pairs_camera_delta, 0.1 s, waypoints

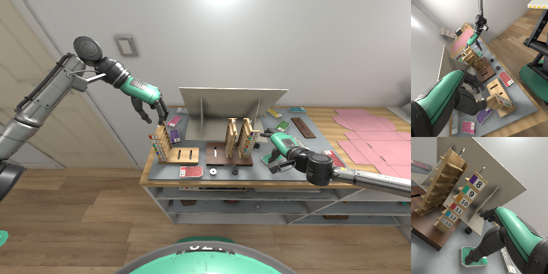R 253 44 565, -5 30 95, -12 -95 29, 96, tips 15 -12 123, 21 106 124, 4 106 125, -13 107 122, -28 104 102. L -171 -57 459, 0 67 74, -100 0 0, 23, tips 15 -28 125, 24 -66 126, 7 -66 126, -10 -40 66, -22 -39 59. Base. Head 0 45. Camera 540, 0 -68 -74

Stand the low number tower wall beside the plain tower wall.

R: position x=+0 y=+0 z=+0 rotation rx=+0.1 ry=-0.1 rz=-0.2 thumb thumb_x=+0 thumb_y=+0 thumb_z=+0 middle middle_x=+0 middle_y=+0 middle_z=+0 ring ring_x=+0 ring_y=+0 ring_z=+0 | L: position x=-2 y=+7 z=+16 rotation rx=+0.1 ry=-0.1 rz=-0.2 grip=-1 thumb thumb_x=+0 thumb_y=-1 thumb_z=+0 index index_x=+0 index_y=+0 index_z=+0 middle middle_x=+0 middle_y=+0 middle_z=+0 ring ring_x=+0 ring_y=+1 ring_z=+0 little little_x=+0 little_y=+0 little_z=+0 | base forward=+0 left=+0 turn_left=+0.0 | head pan=-0.2 tilt=+0.0
